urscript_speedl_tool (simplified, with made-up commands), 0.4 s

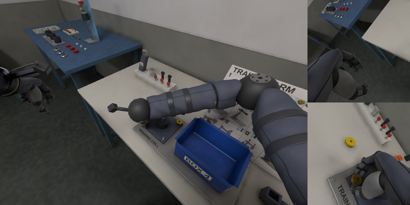R -37 480 365, 0 100 0, 16 0 99, 24, tips 15 26 124, 24 65 125, 6 65 125, -10 40 66, -22 39 59. L -365 317 312, 0 100 0, 39 0 -92, 38, tips 15 -20 124, 24 -73 125, 6 -73 125, -10 -40 66, -22 -39 60. Base. Head 2 44. Camera 520, 0 70 72, 100 0 0

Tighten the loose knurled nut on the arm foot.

right: speedl(in_tool([0.000, 0.000, 0.000, 0.00, 0.00, 0.00]), a=5)
right: rq_move(243)
right: set_thumb([0.007, 0.064, -0.024])
right: set_index([-0.006, -0.031, -0.012])
right: set_middle([-0.002, -0.030, -0.015])
right: set_ring([0.000, 0.000, -0.006])
right: set_little([0.002, 0.002, -0.005])
left: speedl(in_tool([0.000, 0.000, 0.000, 0.00, 0.00, 0.00]), a=5)
left: rq_move(154)
left: set_thumb([0.000, 0.000, 0.000])
left: set_index([0.000, 0.000, 0.000])
left: set_middle([0.000, 0.000, 0.000])
left: set_ring([0.000, 0.000, 0.000])
left: set_little([0.000, 0.000, 0.000])
set_base([0.000, 0.000, 0.000])
set_head([0.00, 0.00])
